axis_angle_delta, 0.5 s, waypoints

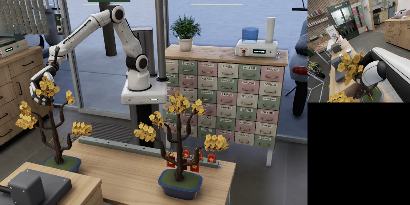R 683 -368 429, 65 43 -62, 51 -86 -7, 7, tips 21 50 177, 34 77 178, 9 80 178, -14 61 79, -31 59 71. Base. Camera 2027 240 1033, -90 -7 -43, -5 100 -6

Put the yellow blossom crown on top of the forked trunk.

position: 0.2 -0.2 -0.1; rotation: 0.20 0.07 0.98 3.9; gripper: 0.0; thumb: 0.0 1.1 -0.3; index: -0.1 -0.1 -0.1; middle: -0.1 -0.8 -0.4; ring: 0.0 0.0 0.0; little: 0.0 0.0 0.0
base: 0.0 0.0 0.0
